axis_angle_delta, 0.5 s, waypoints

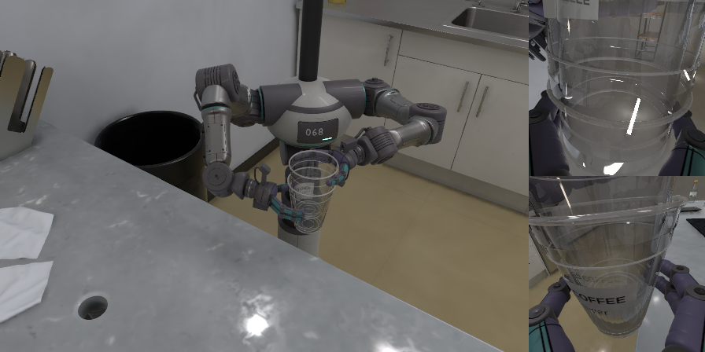R 459 -127 110, 45 89 -9, 89 -45 0, 66, tips 0 -41 96, 8 37 96, -8 35 97. L 460 -113 186, 44 -90 7, 90 44 2, 77, tips 0 45 96, 8 -43 97, -8 -44 97. Camera 1073 -309 653, -79 14 -60, 17 99 0

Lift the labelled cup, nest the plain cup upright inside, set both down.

right position: 0.0 0.0 -0.1; rotation: 0.04 -0.05 -1.00 0.2; gripper: 5.1; thumb: 0.0 0.2 0.0; index: 0.0 -0.1 0.0; middle: 0.0 -0.2 0.0
left position: 0.0 -0.1 -0.6; gripper: 8.0; thumb: 0.0 0.1 0.0; index: 0.0 -0.1 0.0; middle: 0.0 0.0 0.0
